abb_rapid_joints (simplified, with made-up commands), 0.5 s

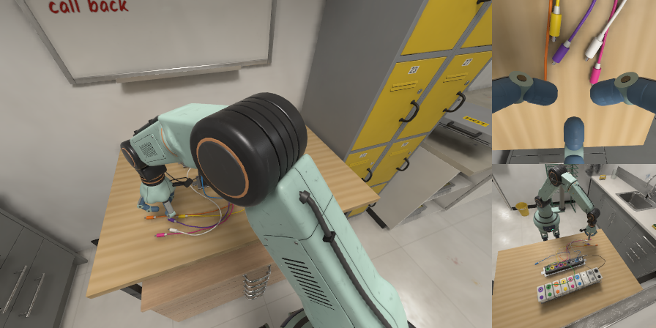R joints -34 32 86 1 54 -114, 455 335 107, 0 10 -99, -84 54 5, 30, tips 0 -23 133, 20 12 133, -20 11 132. Torso joints 291. Base. Camera 49 184 647, 68 -23 -70, -32 -95 0
MoveAbsJ [-34.1,31.5,85.8,1.2,53.8,-113.7], v10, fine, tool0;
g_MoveTo 30.1;
Set_thumb [0.0,-23.4,132.5];
Set_index [19.8,11.7,132.9];
Set_middle [-19.7,11.4,132.2];
Set_torso [291.3];
Set_base [0.0,0.0,0.0];

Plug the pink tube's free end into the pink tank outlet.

MoveAbsJ [-41.0,37.9,82.6,-5.1,54.6,-124.5], v150, fine, tool0;
g_MoveTo 30.6;
Set_thumb [0.0,-24.2,132.8];
Set_index [20.7,12.5,132.5];
Set_middle [-19.8,11.4,132.1];
